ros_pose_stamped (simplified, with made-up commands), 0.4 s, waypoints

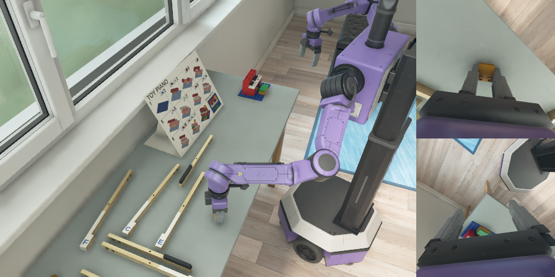R 367 -196 901, 0 0 -100, -88 48 0, 94. L 225 736 748, 0 0 -100, -68 73 0, 30. Base. Camera -211 1339 1763, 47 -59 -66, -79 -61 -1
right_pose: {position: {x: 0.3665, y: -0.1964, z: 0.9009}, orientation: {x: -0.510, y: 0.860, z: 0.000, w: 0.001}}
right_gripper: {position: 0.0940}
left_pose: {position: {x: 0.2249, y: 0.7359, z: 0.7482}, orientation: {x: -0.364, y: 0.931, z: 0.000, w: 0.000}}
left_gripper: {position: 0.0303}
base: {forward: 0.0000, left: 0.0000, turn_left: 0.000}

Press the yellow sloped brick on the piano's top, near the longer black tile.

right_pose: {position: {x: 0.3666, y: -0.1964, z: 0.9009}, orientation: {x: -0.510, y: 0.860, z: 0.000, w: 0.001}}
left_pose: {position: {x: 0.2375, y: 0.7177, z: 0.7993}, orientation: {x: -0.364, y: 0.931, z: 0.001, w: 0.001}}
left_gripper: {position: 0.0000}
